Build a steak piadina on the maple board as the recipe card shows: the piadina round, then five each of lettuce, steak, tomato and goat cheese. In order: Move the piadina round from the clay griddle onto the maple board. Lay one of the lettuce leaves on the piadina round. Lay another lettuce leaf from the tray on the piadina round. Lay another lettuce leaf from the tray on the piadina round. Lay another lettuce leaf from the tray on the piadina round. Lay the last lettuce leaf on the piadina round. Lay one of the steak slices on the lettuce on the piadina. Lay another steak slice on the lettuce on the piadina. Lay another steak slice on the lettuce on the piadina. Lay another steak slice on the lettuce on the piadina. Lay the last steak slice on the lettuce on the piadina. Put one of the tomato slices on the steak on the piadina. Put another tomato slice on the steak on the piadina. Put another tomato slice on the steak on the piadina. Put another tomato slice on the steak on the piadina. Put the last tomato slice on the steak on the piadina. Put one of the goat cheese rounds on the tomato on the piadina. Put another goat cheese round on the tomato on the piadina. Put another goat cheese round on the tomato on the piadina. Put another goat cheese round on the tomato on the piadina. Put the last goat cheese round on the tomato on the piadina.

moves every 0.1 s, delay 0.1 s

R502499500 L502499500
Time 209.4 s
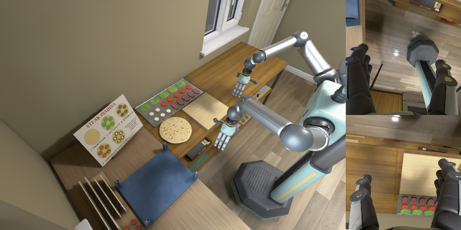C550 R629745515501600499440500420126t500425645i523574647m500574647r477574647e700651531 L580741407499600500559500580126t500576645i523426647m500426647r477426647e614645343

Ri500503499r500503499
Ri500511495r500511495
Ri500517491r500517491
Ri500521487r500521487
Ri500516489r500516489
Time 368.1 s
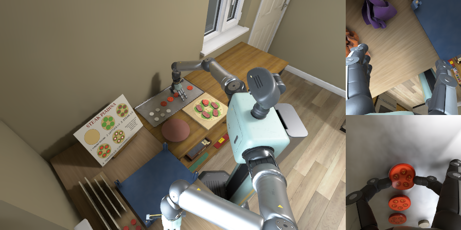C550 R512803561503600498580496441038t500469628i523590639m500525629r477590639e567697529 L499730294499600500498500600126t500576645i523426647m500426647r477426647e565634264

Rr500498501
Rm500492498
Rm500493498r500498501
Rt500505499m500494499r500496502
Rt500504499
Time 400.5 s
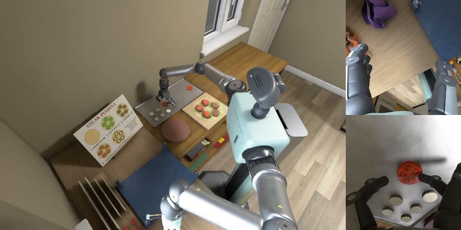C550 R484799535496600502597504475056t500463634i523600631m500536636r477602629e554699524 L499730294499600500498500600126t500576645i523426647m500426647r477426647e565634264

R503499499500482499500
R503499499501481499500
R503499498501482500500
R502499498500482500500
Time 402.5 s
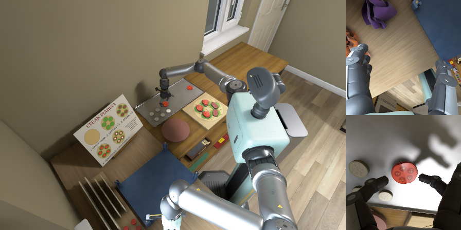C550 R487799533500600500551500586056t500463634i523600631m500536636r477602629e553697524 L499731294499600500498500600126t500576645i523426647m500426647r477426647e565634264

hold
hold
R501507500
R502513501
R502514501
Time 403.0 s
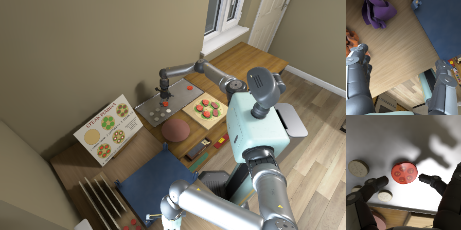C550 R487800533500600500551500586056t500463634i523600631m500536636r477602629e553697523 L499730294499600500498500600126t500576645i523426647m500426647r477426647e565634264

R501510500
hold
R502506500
R502506500500500500500
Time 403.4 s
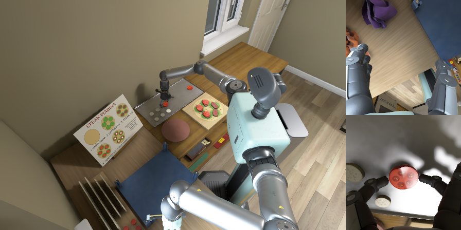C550 R487803533500600500551500586056t500463633i523600631m500536635r477602629e552699523 L500731294499600500498500600126t500576645i523426647m500426647r477426647e565634264

hold
hold
R502507500t500501499i500502498m500497498
R502508500t500506496m500493496
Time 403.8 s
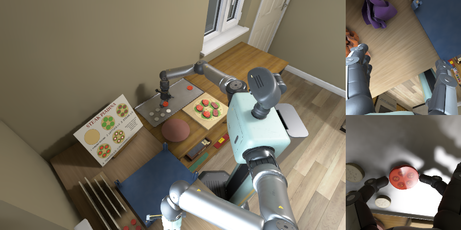C550 R487803533500600500551500586056t500463633i523600631m500537635r477602629e552699523 L499731294499600500498500600126t500576645i523426647m500426647r477426647e565634264

R502509500501500499500
R502509501t500504498m500494498
R502508501t500501501m500497500
R502508501501500499500t500500503i500502498m500495499r500499501
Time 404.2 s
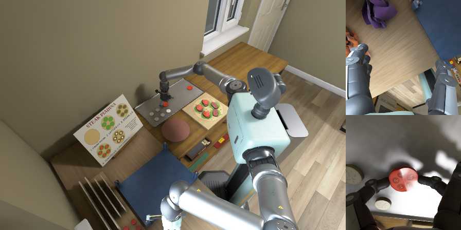C550 R487804533500600501551499586049t500466628i523600632m500533630r477602629e551699522 L499731294499600500498500600126t500576645i523426647m500426647r477426647e565634264

Rt500503503i500499500m500491499r500496503
Rt500506502i500496503m500488498r500494505
R503505501501500499500i500494505r500494505
R503503501t500506500i500493506m500488497r500494505
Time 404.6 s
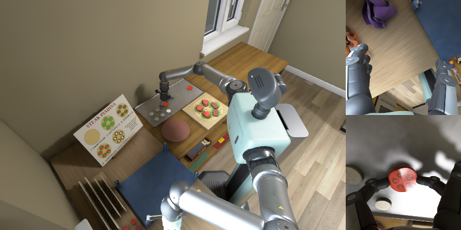C550 R486804533500600501551499586045t500467628i523598633m500530630r477599632e551700522 L499731294499600500498500600126t500576645i523426647m500426647r477426647e565634264

R503501501501500499500t500507498i500493505r500494505
R503499501501500499500t500507498r500494505
R502497500i500494504r500493505
R502496499t500508498i500493504m500490497
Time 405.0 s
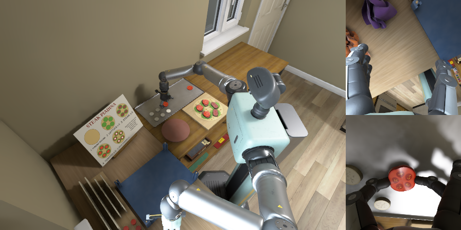C550 R487804533502600503551496586042t500467628i523593637m500527630r477594637e551699522 L499731294499600500498500600126t500576645i523426647m500426647r477426647e565634264

Ri500493504
R501498500i500493504r500496502
Ri500493504m500490497r500496502
R501500499i500493504r500496502
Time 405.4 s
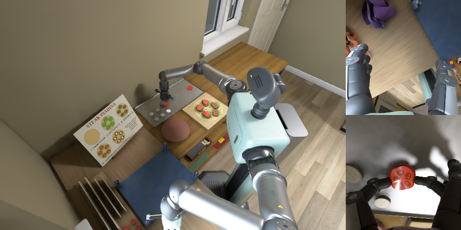C550 R487803533502600503551496586039t500469628i523586641m500526630r477588640e551699522 L499730294499600500498500600126t500576645i523426647m500426647r477426647e565634264

Rt500507498r500495503
Rt500507499r500494503
Rt500506499m500492498
Rm500493498
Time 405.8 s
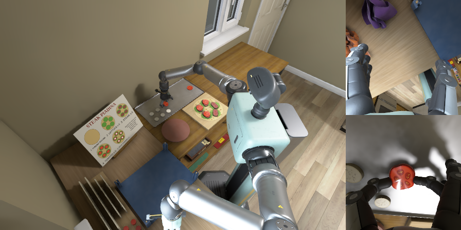C550 R487803533502600503551496586037t500470628i523584643m500525630r477584642e551699522 L499730294499600500498500600126t500576645i523426647m500426647r477426647e565634264

Rm500492498r500496502
Rt500506498m500490497r500495502
Rt500507498
hold
Rr500495502
hold
Rr500496502
hold
Rt500507498m500490497
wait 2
Ri500499500m500492497r500499501
R501501500499500501500t500504499i500505497m500496499r500505497
R501500500498500501500t500502500i500514491m500500501r500510494
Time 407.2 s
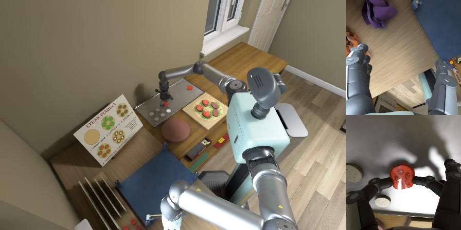C550 R487802533502600504551496586034t500472628i523583643m500523630r477581643e551699522 L499731294499600500498500600126t500576645i523426647m500426647r477426647e565634264

Rt500501501m500501501r500518488
R502500500499500501500i500513491r500516489
Rt500502500i500509493r500512491
Rt500503499i500506495
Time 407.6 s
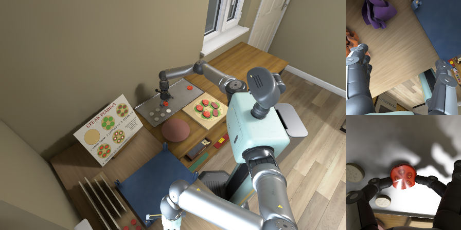C550 R487802533501600502551498586040t500471629i523595635m500528632r477594635e552698523 L499731294499600500498500600126t500576645i523426647m500426647r477426647e565634264

Rt500504499i500502498m500495498r500501499
Ri500498501r500496504
R501498500t500504499i500497503r500494505
R501497500499500501500i500498502r500494505
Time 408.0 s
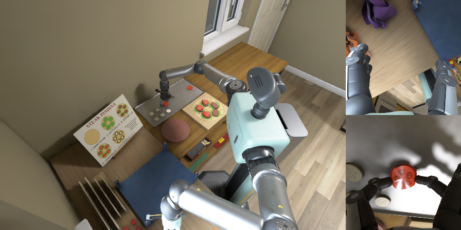C550 R487802533501600501551498586040t500471630i523600632m500528631r477601630e552698523 L499730294499600500498500600126t500576645i523426647m500426647r477426647e565634264

R501497499498500501500r500497503
R501498499498500501500r500497502
R501498500498500502500i500499501r500498501
R501497500498500502500r500501499
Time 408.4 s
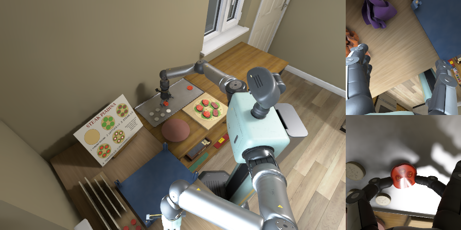C550 R487802533500600499551501586038t500472630i523598634m500528631r477596635e553698523 L499730294499600500498500600126t500576645i523426647m500426647r477426647e565634264

R501497499498500501500r500504497
R501497499498500501500
R501496500t500499500i500504496m500501501r500508494
R501496500r500506495
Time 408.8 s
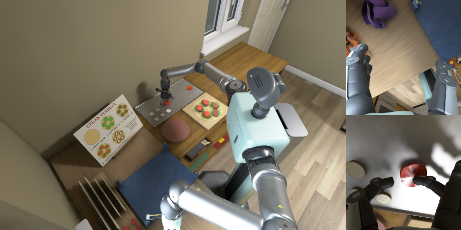C550 R487801533498600496551504586032t500474629i523597634m500524630r477594636e555698524 L499730294499600500498500600126t500576645i523426647m500426647r477426647e565634264

hold
R501498499i500502498r500504496
hold
hold
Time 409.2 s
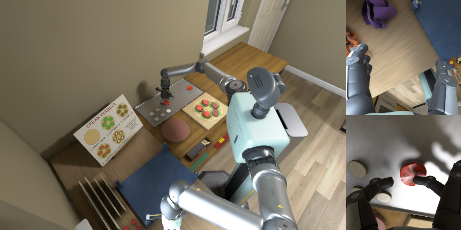C550 R487800533497600496551505586034t500473629i523596634m500525631r477600632e555697524 L499730294499600500498500600126t500576645i523426647m500426647r477426647e565634264

Rt500496500m500504500
R501498499t500493501i500505496m500507501
Rt500490505m500510505
R501497500t500492505
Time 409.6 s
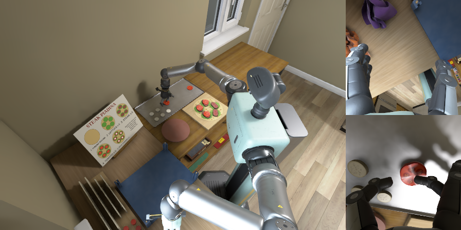C550 R487800533497600496551505586040t500470629i523596635m500528631r477602629e555697524 L499730294499600500498500600126t500576645i523426647m500426647r477426647e565634264

Ri500504496
R501497499i500503497
Ri500503497
R501497499
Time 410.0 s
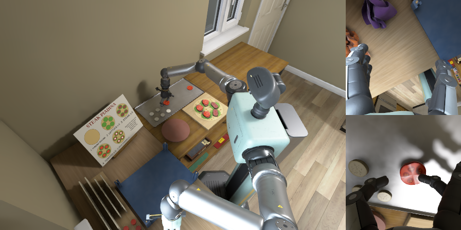C550 R487799533497600496551505586055t500463634i523599632m500536636r477602629e555697524 L499730294499600500498500600126t500576645i523426647m500426647r477426647e565634264

hold
hold
R504499503501500499500
R506499507502500499500
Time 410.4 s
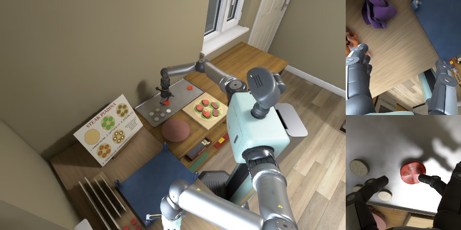C550 R487799533497600496551505586055t500462634i523599632m500536636r477602629e555697525 L499730294499600500498500600126t500576645i523426647m500426647r477426647e565634264

R507499508503500499500
R507499508503500498500i500504496
R505498505
hold
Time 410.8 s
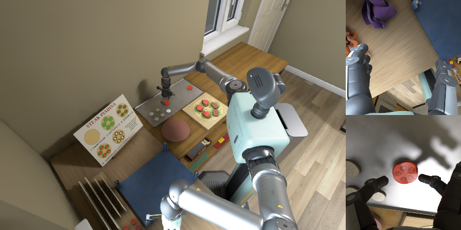C550 R490799537500600500551500586055t500462634i523599632m500536636r477602629e556697525 L499730294499600500498500600126t500576645i523426647m500426647r477426647e565634264

hold
hold
R500506498500499501500
R499513498
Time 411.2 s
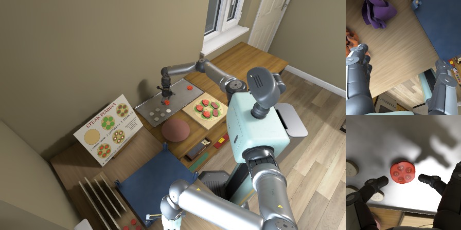C550 R490799538500600500551500586055t500462634i523600632m500536636r477602629e556696525 L499730294499600500498500600126t500576645i523426647m500426647r477426647e565634264

R500513499
R501509500
R502506500
hold
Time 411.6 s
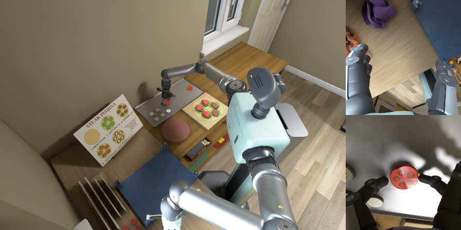C550 R489803537499600500550501587055t500463633i523600632m500536635r477602629e555698524 L499730294499600500498500600126t500576645i523426647m500426647r477426647e565634264

Rt500499501
Rt500499502m500500502
Rt500501499i500503497m500497498
Rt500505496m500494496
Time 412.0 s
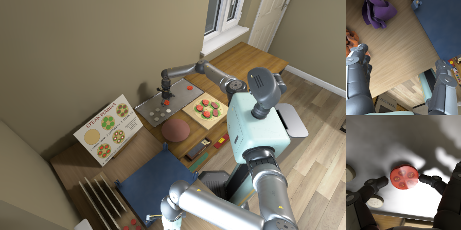C550 R489803537499600500550501587056t500463633i523600632m500536635r477602629e554698524 L499731294499600500498500600126t500576645i523426647m500426647r477426647e565634264

R502505501501500499500
Rm500495498
R502502500t500503499m500496499
R502502500501500499500m500496500
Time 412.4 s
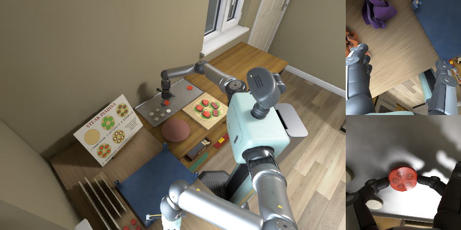C550 R489804537500600500550500587048t500466629i523599632m500531631r477602629e554699524 L499731294499600500498500600126t500576645i523426647m500426647r477426647e565634264

R502503499t500504500m500495500
R502503499501500500500t500501502i500503497m500497500r500500501
Ri500501499r500497503
Rm500497499r500496504
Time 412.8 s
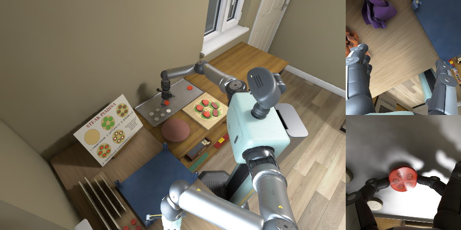C550 R489804537500600502550498587047t500467629i523599633m500531631r477602629e554699523 L499731294499600500498500600126t500576645i523426647m500426647r477426647e565634264

Ri500500499r500494505
Rr500496503
Ri500500499r500498501
Rr500497502
Ri500501499r500496503
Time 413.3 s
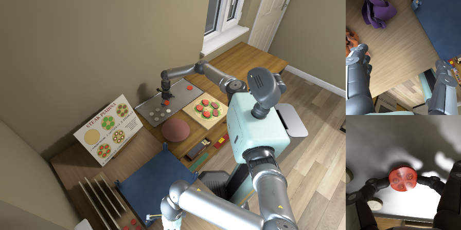C550 R489804537500600502550498587047t500467629i523597634m500531630r477598633e554699523 L499731294499600500498500600126t500576645i523426647m500426647r477426647e565634264

hold
R502502500r500497502
R502501500t500500501r500498502
R502500499i500502498r500499501
R502499499
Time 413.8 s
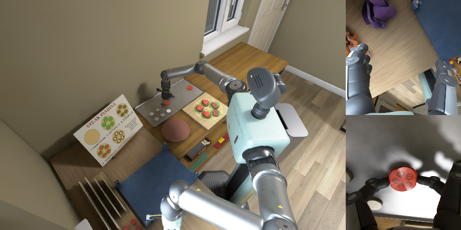C550 R489804537500600502550498587047t500466629i523596635m500531630r477596634e554699523 L499731294499600500498500600126t500576645i523426647m500426647r477426647e565634264

R502497499i500503497m500498500
R501495499r500500499
R501493500r500501499
R501490500i500505496
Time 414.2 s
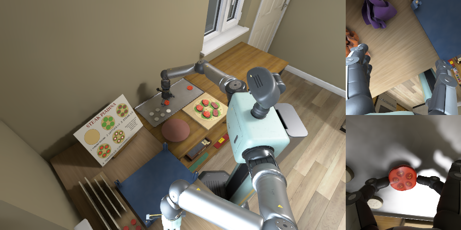C550 R489803537501600502550498587048t500466630i523595636m500531631r477595635e554698524 L499730294499600500498500600126t500576645i523426647m500426647r477426647e565634264

R501485499
R503479499
R508472499500501500500
R516467498500502499500r500501500
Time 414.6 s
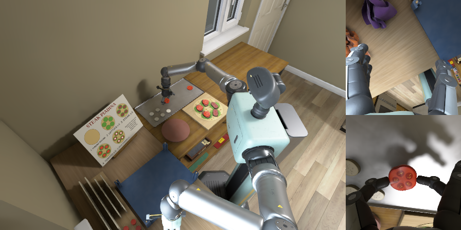C550 R490796537500600502550498587048t500465630i523598633m500531631r477597634e556696525 L499730294499600500498500600126t500576645i523426647m500426647r477426647e565634264

R531471496500505499500
R545480494500507500500
R552490494500507500500r500500499
R554496494500507500500r500501499
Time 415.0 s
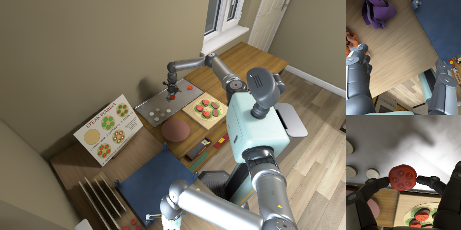C550 R505785535501600502557498582048t500465630i523598633m500531631r477598633e571690531 L499730294499600500498500600126t500576645i523426647m500426647r477426647e565634264

R554500493500508500500r500500499
R553500493499508499500
R553500493499508499500r500500501e544487501
R554499493500508500500e546488497
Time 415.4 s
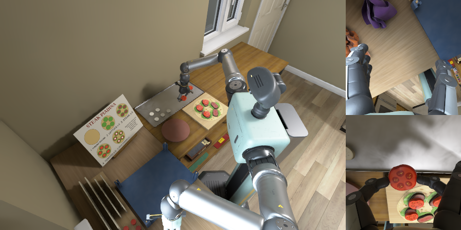C550 R529785533502600502566497575048t500465630i523598633m500531631r477597633e592684534 L499730294499600500498500600126t500576645i523426647m500426647r477426647e565634264

R553499493500507500500e544487494
R554500494500507500500e544487491
R554500494500508500500
R555499493499508500500
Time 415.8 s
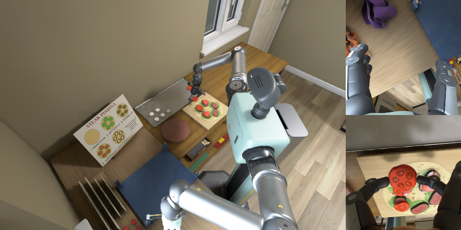C550 R552785530502600503575497566048t500465630i523598633m500531631r477598633e612678531 L499730294499600500498500600126t500576645i523426647m500426647r477426647e565634264

R555499493499508499500e543485482
R553500493500508499500e541487480
R552502493500507500500e540487477
R550505494500507500500e537489476
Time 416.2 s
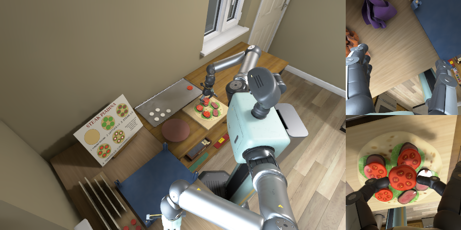C550 R576785527503600502582497557048t500465630i523598633m500531631r477598633e632671523 L499730294499600500498500600126t500576645i523426647m500426647r477426647e564634264

R541511495500506500500
R529517496499504500500
R516518498
R505515500
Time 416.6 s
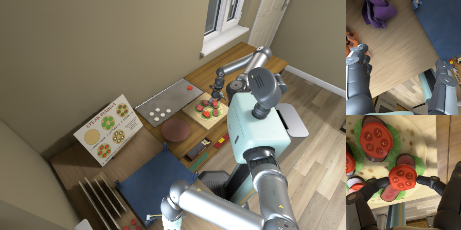C550 R591791525502600501587497550048t500465630i523598633m500531631r477598633e643668515 L499730294499600500498500600126t500576645i523426647m500426647r477426647e564634264

R501508500
R501502500
hold
R501499499501500500500
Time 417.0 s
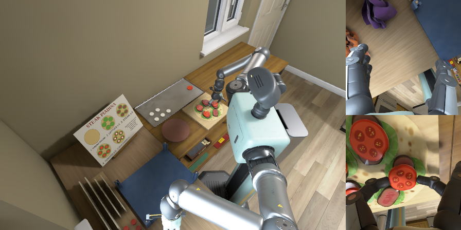C550 R592794525503600501586497550048t500465630i523598633m500531631r477598633e643670516 L499730294499600500498500600126t500576645i523426647m500426647r477426647e564634264

hold
hold
hold
hold
hold
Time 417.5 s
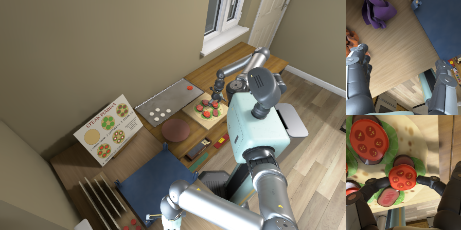C550 R592794525503600502586497550048t500465630i523598633m500531631r477598633e642670516 L499731294499600500498500600126t500576645i523426647m500426647r477426647e564634264

R501500500
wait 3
R501500500t500501500i500502498r500501499
R501501500t500500501i500503497m500501502r500502498
R501502500t500498503i500504496m500504504r500504496
R501502500i500504496m500504505r500504496
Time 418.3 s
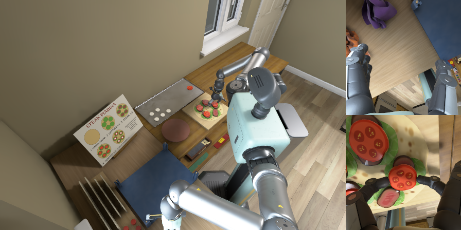C550 R592795525503600502586497550050t500465631i523598633m500532632r477599632e642670516 L499731294499600500498500600126t500576645i523426647m500426647r477426647e564634264

R501502499e501504500
R501501499
Ri500507494
hold
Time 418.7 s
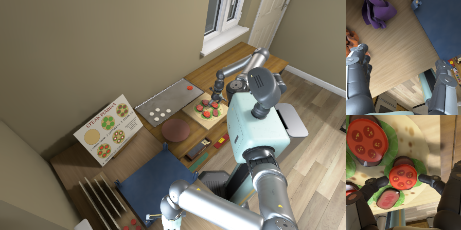C550 R592796525503600502586496550055t500463634i523598633m500536636r477602629e642671516 L499730294499600500498500600126t500576645i523426647m500426647r477426647e564634264

R501496500t500499500i500504496
R501492500
R501489499
R501489499
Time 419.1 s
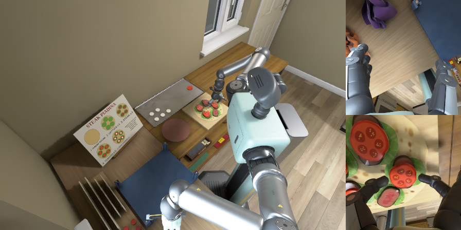C550 R592793525503600502586497550055t500463634i523602629m500536636r477602629e643670516 L499731294499600500498500600126t500576645i523426647m500426647r477426647e564634264

R501493500
hold
R501499500
hold
R501498500
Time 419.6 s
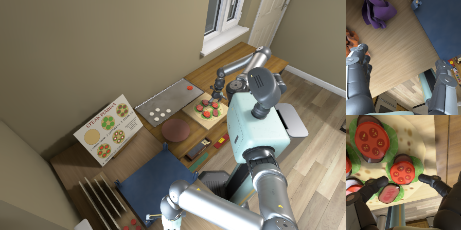C550 R592791525503600502586496550056t500462634i523602629m500536636r477602629e643668515 L499731294499600500498500600126t500576645i523426647m500426647r477426647e564634264

R499492502
R496487505
R488487515500498500500e493500505
R480490526500496500500e484504512
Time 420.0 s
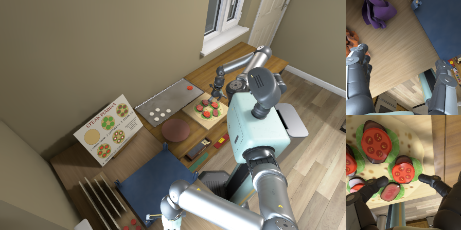C550 R590787527503600502586497551056t500462634i523602629m500536636r477602629e643667515 L499730294499600500498500600126t500576645i523426647m500426647r477426647e564634264

R472494535499495500500e475507518
R469498540499494500500e470509520
R467499542500494500500e467510520
R467499542500494500500e464509519
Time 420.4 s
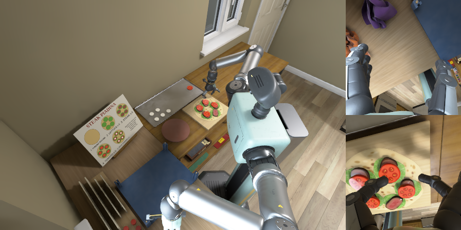C550 R577785543502600501582497558056t500462634i523602629m500536636r477602629e634670521 L499731294499600500498500600126t500576645i523426647m500426647r477426647e564634264

R467499541500494501500e463511517
R467498541501494501500e462511515
R467498541501494500500e462512513
R467499541500494500500e457515512
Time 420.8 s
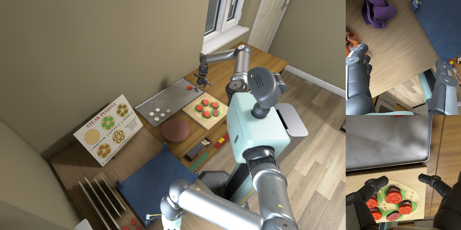C550 R562785562502600501576498565056t500462634i523602629m500536636r477602629e618674529 L499730294499600500498500600126t500576645i523426647m500426647r477426647e564634264

R467501541500494500500e454517510
R468504540500494501500
R474515533501495501500
R481524523501496500500
